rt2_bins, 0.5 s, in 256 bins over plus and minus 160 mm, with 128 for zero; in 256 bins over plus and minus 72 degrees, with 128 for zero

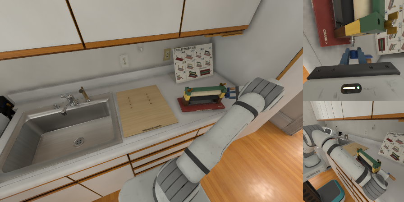R 397 -640 79, 76 11 -64, 65 -18 74, 23. Base. Camera 1 118 650, 67 -27 -69, -38 -93 0

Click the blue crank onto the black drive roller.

0 128 130 128 129 130 130 255 128 128 128
